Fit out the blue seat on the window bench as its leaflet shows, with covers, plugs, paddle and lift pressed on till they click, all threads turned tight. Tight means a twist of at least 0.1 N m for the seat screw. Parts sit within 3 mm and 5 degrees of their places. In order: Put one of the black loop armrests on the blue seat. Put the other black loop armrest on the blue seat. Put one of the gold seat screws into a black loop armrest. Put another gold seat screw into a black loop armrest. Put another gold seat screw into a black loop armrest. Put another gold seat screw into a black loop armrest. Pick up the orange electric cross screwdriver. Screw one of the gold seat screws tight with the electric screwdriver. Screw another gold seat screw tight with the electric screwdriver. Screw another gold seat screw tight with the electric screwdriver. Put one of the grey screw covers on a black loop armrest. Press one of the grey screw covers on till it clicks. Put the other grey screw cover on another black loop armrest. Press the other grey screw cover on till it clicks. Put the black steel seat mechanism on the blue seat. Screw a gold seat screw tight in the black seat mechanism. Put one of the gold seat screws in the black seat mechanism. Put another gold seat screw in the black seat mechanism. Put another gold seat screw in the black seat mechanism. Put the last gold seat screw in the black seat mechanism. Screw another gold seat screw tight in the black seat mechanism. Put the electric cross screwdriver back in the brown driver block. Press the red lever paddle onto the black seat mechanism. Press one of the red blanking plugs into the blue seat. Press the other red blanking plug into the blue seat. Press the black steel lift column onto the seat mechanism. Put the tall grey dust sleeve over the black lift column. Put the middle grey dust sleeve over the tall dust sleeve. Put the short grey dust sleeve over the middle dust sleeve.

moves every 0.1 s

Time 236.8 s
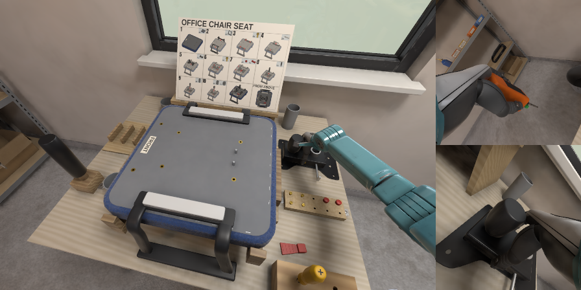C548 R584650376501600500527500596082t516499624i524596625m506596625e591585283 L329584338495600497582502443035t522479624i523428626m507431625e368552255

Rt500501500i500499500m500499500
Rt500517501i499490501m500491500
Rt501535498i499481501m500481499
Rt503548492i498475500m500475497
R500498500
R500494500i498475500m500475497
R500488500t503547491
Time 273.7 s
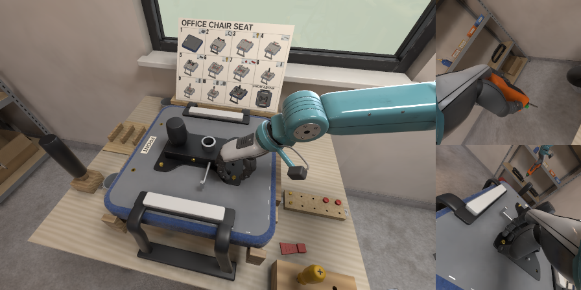C548 R506599317501600500403500522024t515528625i524566625m506566626e599536300 L329584338495600497582502443035t522479624i522428626m506431625e368552256

hold
hold
hold
R500498500
R500494500
R501487500e501490499
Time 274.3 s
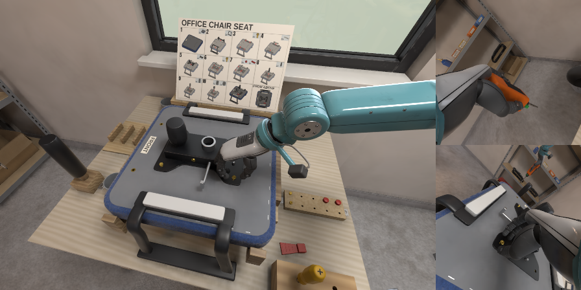C548 R506597317500600500403500522026t515527625i524567625m506567626e599535299 L329584338495600497582502443035t522479624i522428626m506431625e368552256

R501478499
R512474500500502499500
R529474503499505498500
R545482503499508498500
R553492502499509497500
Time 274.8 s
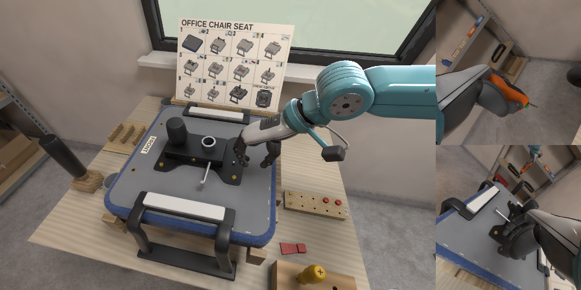C548 R520586318503600500405503530026t515527625i524567625m506567626e608530291 L329584338495600497582502443035t522479624i522428626m506431625e368552256

R555503501499509497500
R554512502499508498500
R552521502499507498500
R549527503499507499500
R545533504499507499500
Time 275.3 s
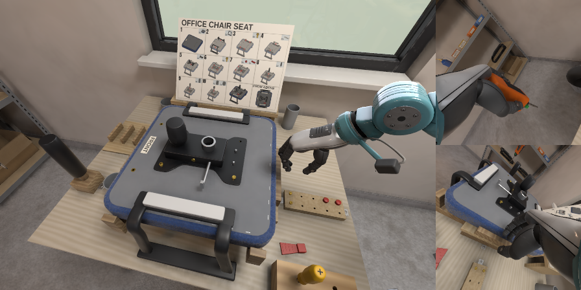C548 R547596318505600497410506543026t515527625i524567625m506567626e623535270 L329584338495600497582502443035t522479624i522428626m506431625e368552256

R540539506500506500500
R534544509501505500500 Lt500458483m500519492
R528547512501505501500
R519550515501505502500
R511551519502504502500e491508521
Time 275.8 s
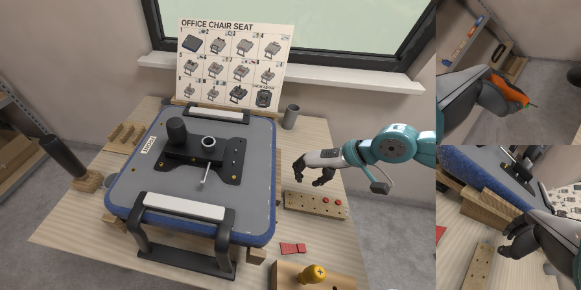C548 R561620324502600498414503552026t515527625i524567625m506567626e625540265 L329584338495600497582502443035t522479624i523429626m507431625e368552256

R504550520502503502500e487509528
R499547519502502502500
R497540513501501502500
R498527506
R499514502
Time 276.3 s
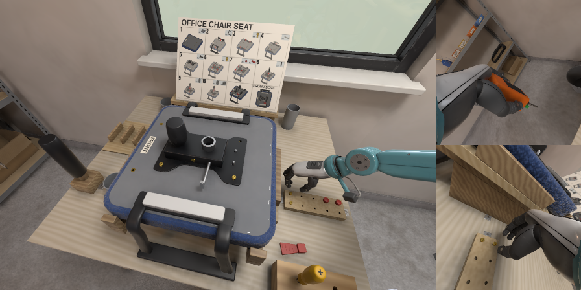C548 R561640331499600499416500554026t515527625i524567625m506567626e618547277 L329584338495600497582502443035t522479624i523429626m507431625e368552256

R500505500
hold
R500500500
hold
R499501499t500504500i500497500m500496500
R498507498t500504499i500499500m500498499
